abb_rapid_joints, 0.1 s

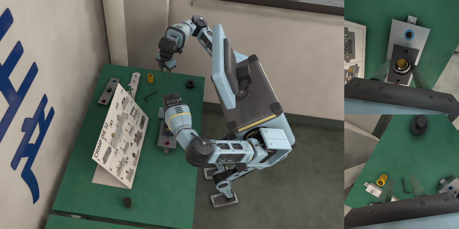R joints 151 70 -100 119 -73 100 -164, 420 -343 980, 0 0 -100, -56 83 0, 43. L joints 141 9 -100 97 -72 82 -23, 451 -25 917, 0 1 -100, -95 30 1, 58. Torso joints 327. Base. Camera 679 842 2260, -16 -57 -81, -98 18 6
T_ROB_R: MoveAbsJ [151.3,69.8,-99.6,119.2,-72.9,100.4,-163.7], vmax, fine, tool0;
T_ROB_R: g_MoveTo 43.1;
T_ROB_L: MoveAbsJ [141.2,9.0,-99.7,96.6,-72.0,81.9,-23.0], vmax, fine, tool0;
T_ROB_L: g_MoveTo 57.8;
Set_torso [326.5];
Set_base [0.0,0.0,0.0];

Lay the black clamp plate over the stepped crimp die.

T_ROB_L: MoveAbsJ [141.0,9.2,-99.9,96.9,-72.3,81.7,-22.9], vmax, fine, tool0;
T_ROB_L: g_MoveTo 47.8;
Set_base [0.0,0.1,0.0];
